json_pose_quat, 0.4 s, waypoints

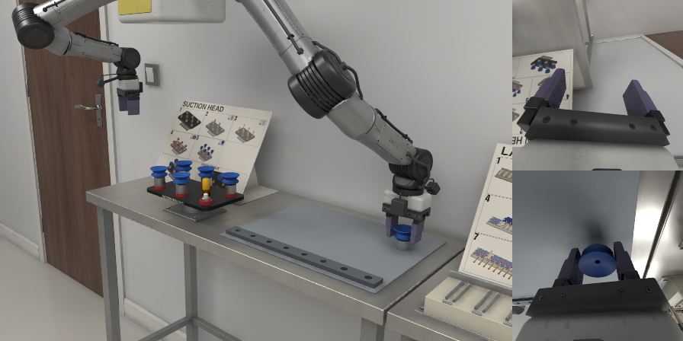R 385 -472 38, 0 0 -100, 30 -95 0, 49. L 24 475 231, 0 0 -100, 0 100 0, 94. Base. Camera -477 -1253 489, 49 83 -26, 86 -50 1
{"right": {"position": [0.385, -0.472, 0.038], "rotation": [0.002, -0.988, -0.153, 0.000], "gripper": 0.049}, "left": {"position": [0.024, 0.475, 0.231], "rotation": [0.000, 0.000, -1.000, 0.000], "gripper": 0.094}, "base": [0.000, 0.000, 0.000]}

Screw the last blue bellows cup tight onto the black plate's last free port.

{"right": {"position": [0.350, -0.435, 0.067], "rotation": [0.000, -0.949, -0.315, -0.001], "gripper": 0.039}, "left": {"position": [0.025, 0.475, 0.231]}, "base": [0.000, 0.000, -0.001]}
